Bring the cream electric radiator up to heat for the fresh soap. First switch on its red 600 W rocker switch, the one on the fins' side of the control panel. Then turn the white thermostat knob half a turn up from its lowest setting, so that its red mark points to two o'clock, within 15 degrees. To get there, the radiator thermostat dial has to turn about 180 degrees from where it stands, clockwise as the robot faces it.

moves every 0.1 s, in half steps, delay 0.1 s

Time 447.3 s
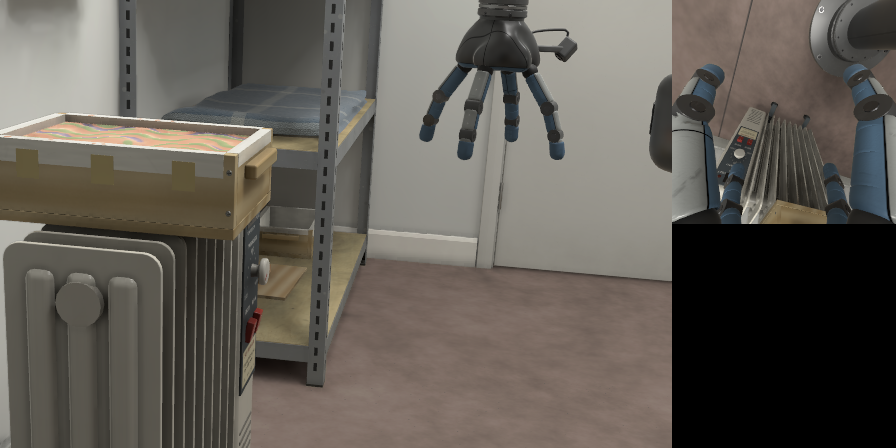C514 R552544534500600500452500412150t500414647i586500647m500586647r414500647e583405495

hold
R491508505503498500500t500506500i494500500m500494500r506500500
R475522514508496504500t500512500i489500500m500489500r511500500
R456544524513494507500t500511500i489500500m500489500r511500500
R437564533519490511500t500509499i490500499m500490499r510500499
R425584537524486514500t500506500i489500500m500489500r511500500
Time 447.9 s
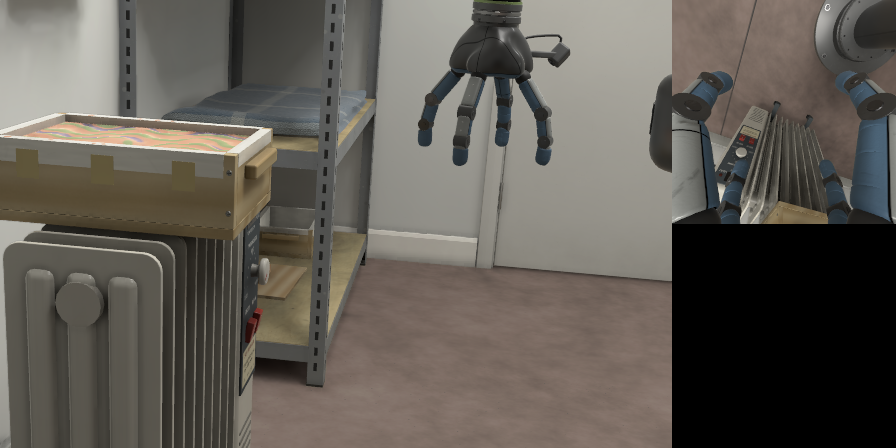C514 R549547535498600503453502412135t500425647i576500647m500576647r424500647e581406496

R421598538528484516500t500505500i489500500m500489500r511500500
R421610536529482521500t500505500i488500500m500488500r512500500
R424618533528480524500t500507500i489500500m500489500r511500500
R430624527528478526500t500508500i496500500m500496500r504500500
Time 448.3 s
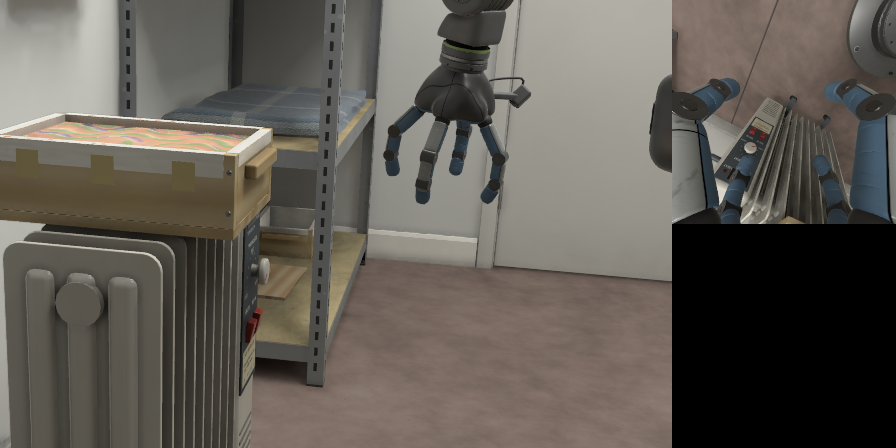C514 R537561542490598516460511409115t500432647i563500647m500563647r437500647e570417501

R434628523526476528500t500508500i495500500m500495500r505500500
R439632516526476530500t500508500e450632544
R443634514524476532500t500499500i493500500m500493500r507500500e467642548
R443634508523474536500t500508500i481500498m500481498r519500498e482654552
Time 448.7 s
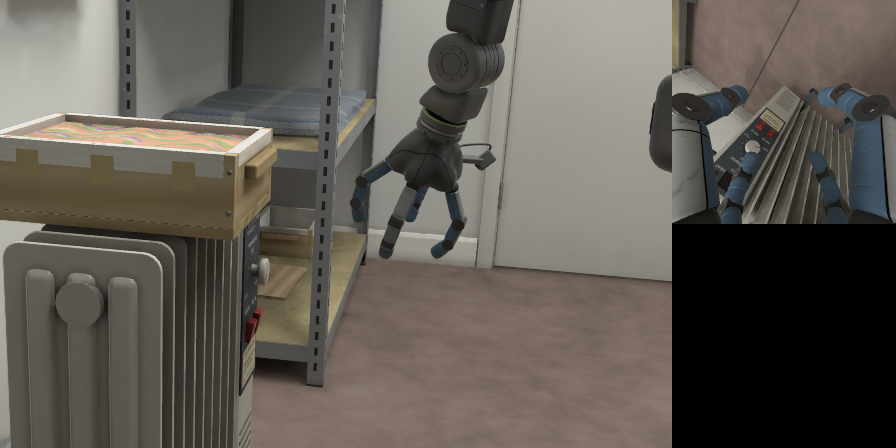C514 R525581547474593527469519407099t500441647i556500647m500556647r444500647e560436507

R446634506519474538500t500502500i500500499m500500499r500500499e498662552
R447630503519474541500t500507500i496500500m500496500r504500500e515670549
R447622503516476543500t500499500i510500501m500510501r490500501e527674542
R445612504514476545500t500499500e539674531
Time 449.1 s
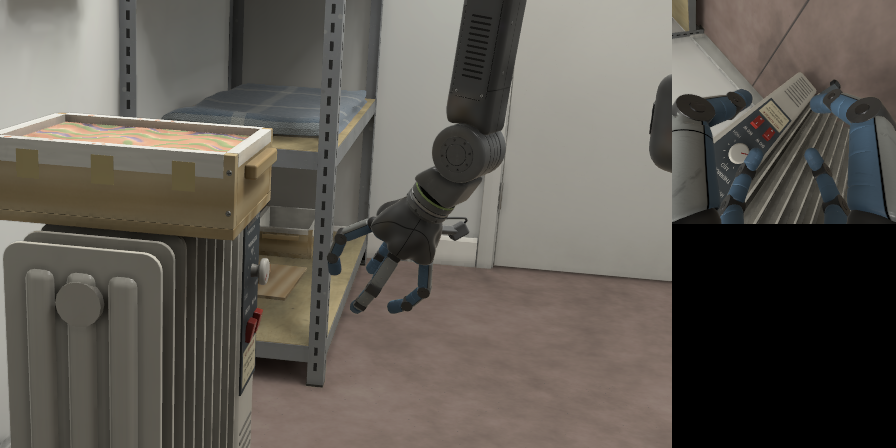C514 R514604548450580532479525405086t500447647i549500646m500549646r451500646e559467517

R441602505511478547500e546672517
R441590505510478545500e550666502
R442574507507482542500
R451558508505484536500
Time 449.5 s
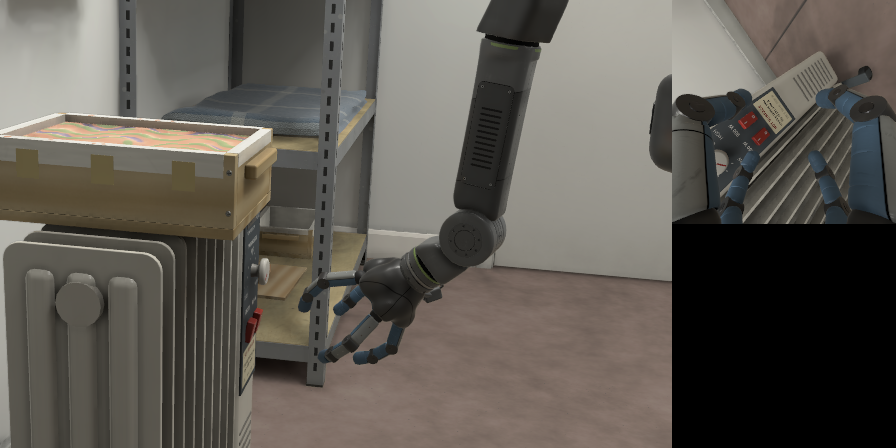C514 R505618549431566529484526405093t500445647i555500647m500555647r445500647e564487519

R458540507503488530500
R469526506502492522500
hold
hold
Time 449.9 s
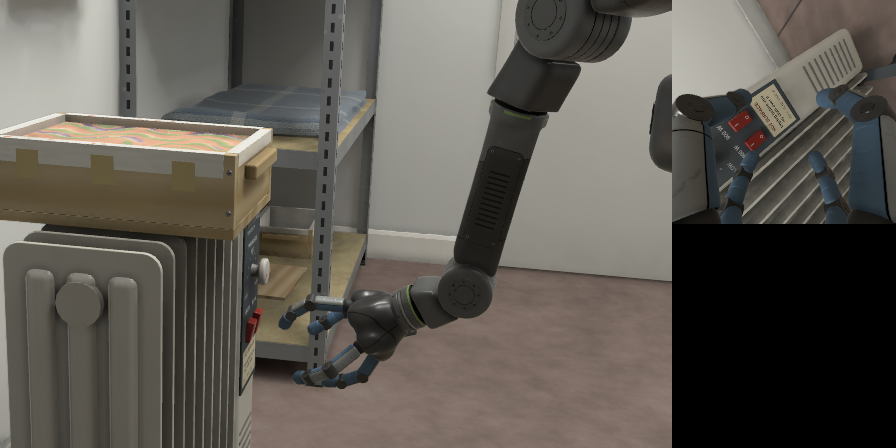C514 R497626550418551525487526404094t500445647i555500647m500555647r445500647e570508515

hold
hold
hold
R487498503
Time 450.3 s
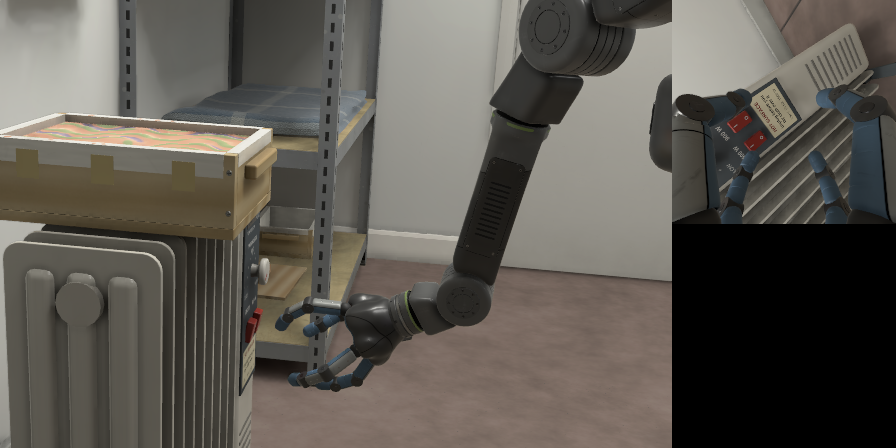C514 R497626550417550525487526404094t500445647i555500647m500555647r445500647e570508514

R475496504
R464496505
R464496505
R465496507
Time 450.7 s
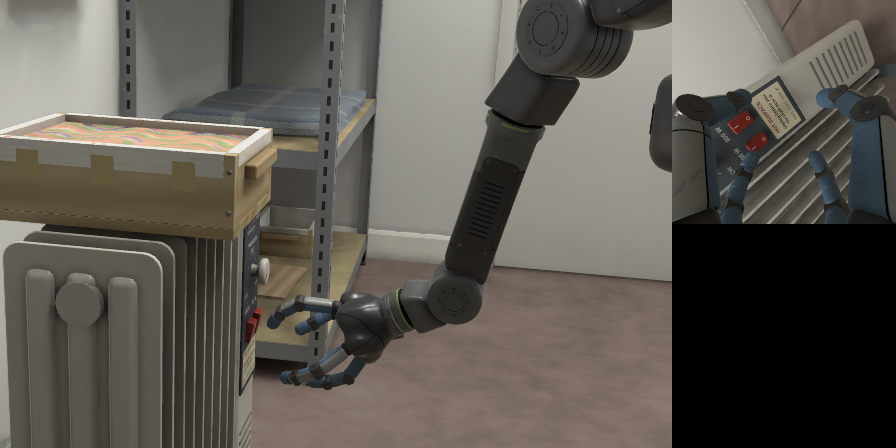C514 R492626551417550525487526404094t500445647i555500647m500555647r445500647e569509513

R468496504
R474496502
R481496502
R487496503
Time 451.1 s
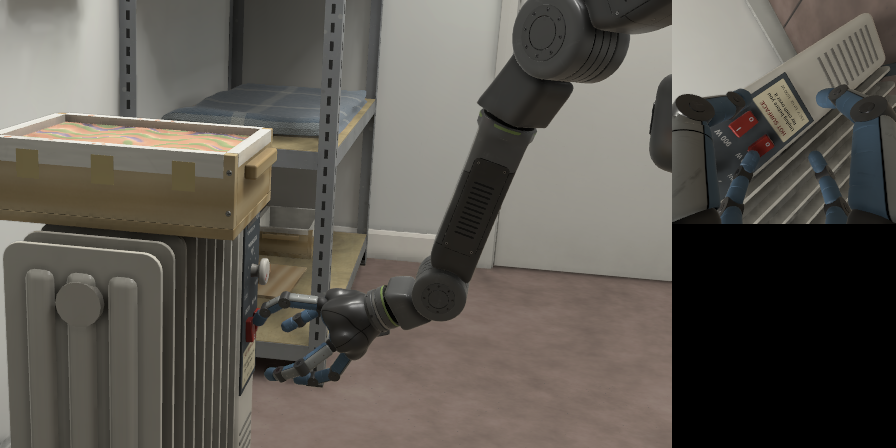C514 R488625551417550525487526404094t500445647i555500647m500555647r446500646e568510511

Rr499500500
hold
R493500501r496500501
hold
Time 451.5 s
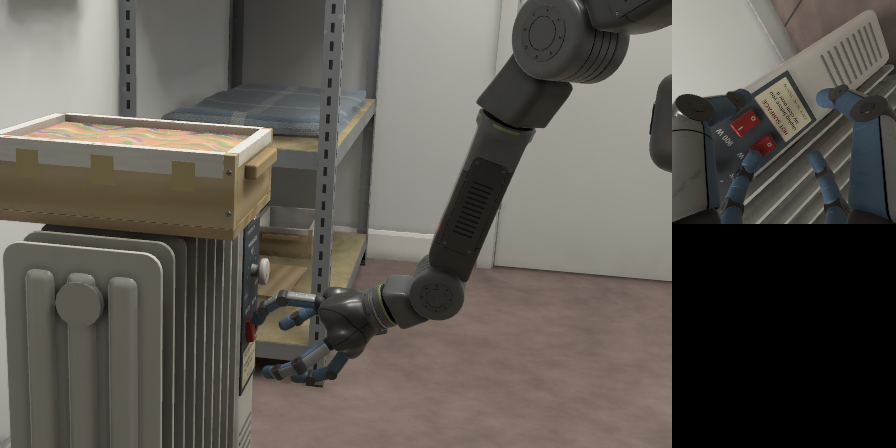C514 R488625551416549524487526404094t500445647i555500647m500555647r448500646e568510511

Rr495499501
Rr494499502
Rr493500502
R496500501t500503500i497500500m500497500r501500502
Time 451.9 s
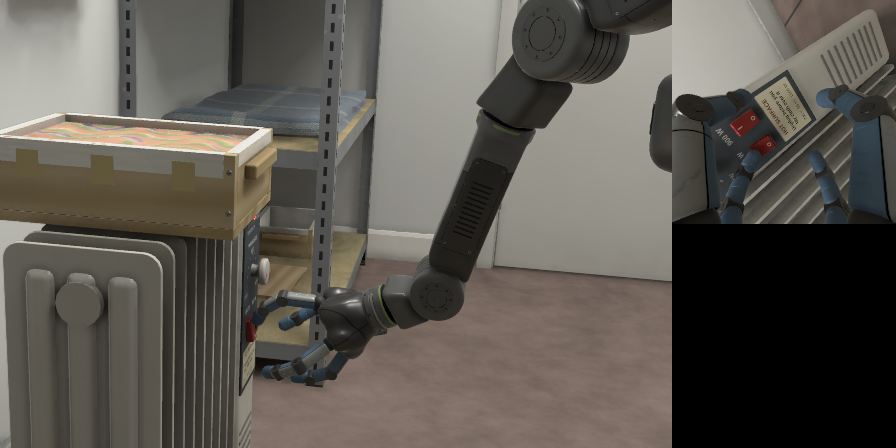C514 R488625551416549524487526404094t500445647i555500647m500555647r448500646e568510511

R506494501502498506500t500508500i492500500m500492500r508500501
R516486501503496513500t500512500i488500500m500488500r512500501
R527468502504494525500t500512500i488500500m500488500r512500500
R531446504506492534500t500511500i489500500m500489500r506500500
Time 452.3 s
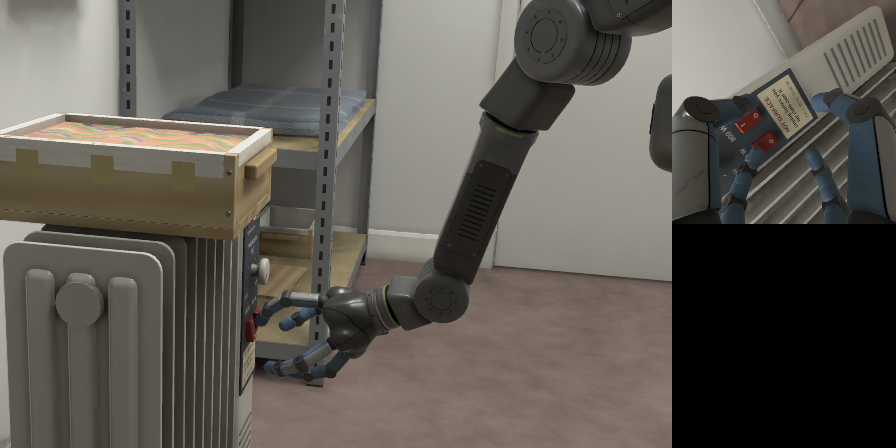C514 R489623551414545524487526404076t500454647i547500647m500547647r456500647e568511511

R521422507506490541500t500506500i494500500m500494500r505500500
R507408509506488544500t500502499i498500499m500498499r503500499
R495404509505488542500t500505499i493500498m500493498r509500498
R489412509505490539500t500501500i498500500m500498500r501500500
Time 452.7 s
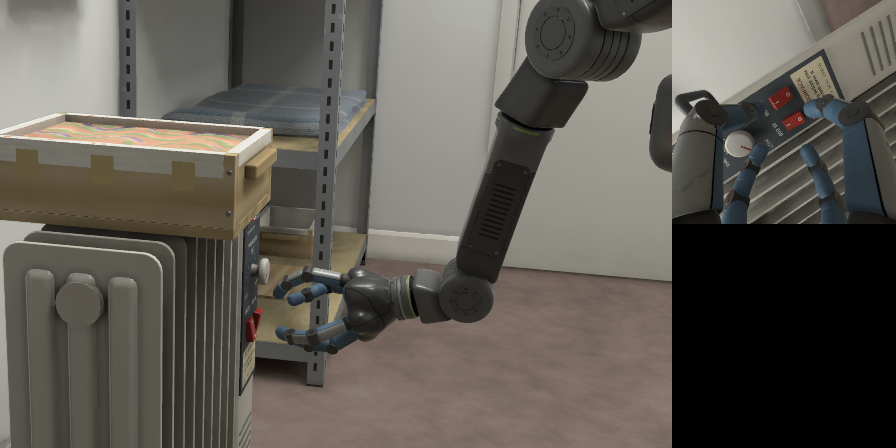C514 R491611552405525520487526404061t500462646i539500647m500539647r462500647e572510515

R485428507503490533500r499500500
R486446505504494528500
R491466505
R496482501502498509500
